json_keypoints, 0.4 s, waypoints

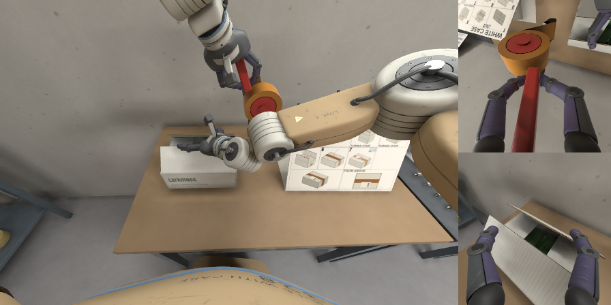R 473 131 210, 68 60 -43, 66 -75 -1, 125, tips 0 -72 146, 0 70 147. L 505 -7 384, 51 -38 -77, -4 89 -46, 15, tips 0 14 145, 0 -18 147. Base. Head 4 48. Camera 98 6 563, 66 5 -75, 7 -100 0
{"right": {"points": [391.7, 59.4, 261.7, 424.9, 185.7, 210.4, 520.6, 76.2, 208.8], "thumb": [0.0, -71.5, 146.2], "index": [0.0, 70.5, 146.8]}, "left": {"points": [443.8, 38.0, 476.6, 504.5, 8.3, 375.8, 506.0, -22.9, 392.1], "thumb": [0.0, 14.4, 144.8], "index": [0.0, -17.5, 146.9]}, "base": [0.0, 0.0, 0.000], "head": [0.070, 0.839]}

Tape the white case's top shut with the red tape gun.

{"right": {"points": [408.4, 90.8, 254.3, 442.0, 217.7, 205.1, 538.1, 109.3, 204.5], "index": [0.0, 70.7, 146.7]}, "left": {"points": [443.4, 38.5, 477.4, 503.9, 2.8, 379.5, 505.0, -16.2, 389.5], "thumb": [0.0, -7.7, 133.9], "index": [0.0, 20.4, 124.0]}, "base": [0.2, -0.1, -0.001]}
